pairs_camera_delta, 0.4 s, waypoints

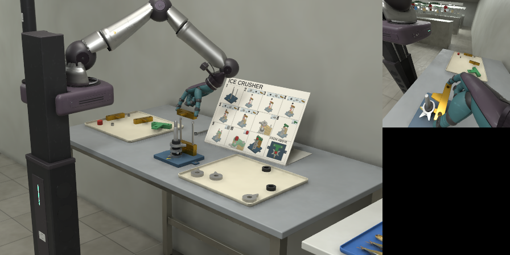R -17 -66 2300, -37 93 -7, -67 -22 71, 63, tips 13 -7 124, 16 98 125, 6 45 63, -10 43 56, -22 42 51. Base. Camera 813, 0 -95 -30

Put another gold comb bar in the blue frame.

position x=-1 y=+11 z=+3 rotation rx=+0.0 ry=+2.8 rz=+1.0 grip=-15 thumb thumb_x=+4 thumb_y=+33 thumb_z=+2 index index_x=+1 index_y=-34 index_z=+1 middle middle_x=+0 middle_y=+0 middle_z=+0 ring ring_x=+0 ring_y=+0 ring_z=-1 little little_x=+1 little_y=-1 little_z=+0 | base forward=+0 left=+0 turn_left=+0.0
